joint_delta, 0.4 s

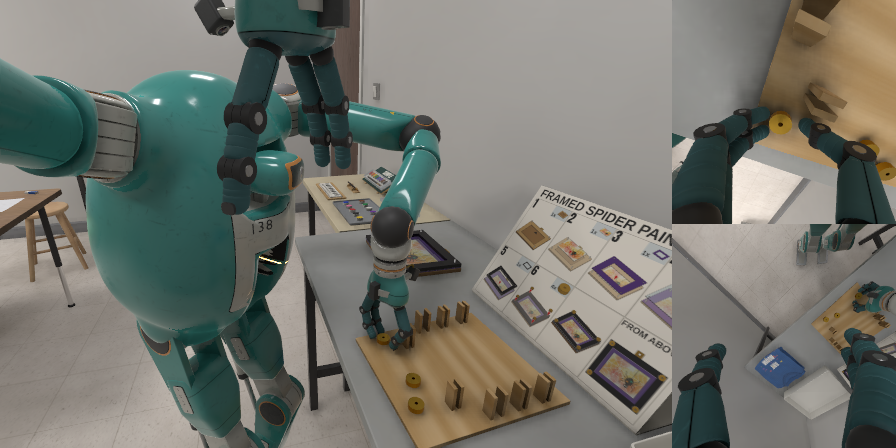R joints 96 81 -47 107 115 -116 -33, 370 -287 1195, 0 0 -100, 0 100 0, 126, tips 0 -75 146, 12 74 147, -12 74 147. L joints 84 35 -94 105 -104 69 62, 360 40 787, -1 0 -100, 88 -48 -1, 32, tips 0 25 145, 12 -24 147, -12 -24 147. Torso joints 483. Base. Camera 529 -545 1264, -39 84 -37, 91 42 -1

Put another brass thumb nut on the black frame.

Ri500500500m500500500 L498499499499497499501487t500490501i500505500m500505500 B500500500
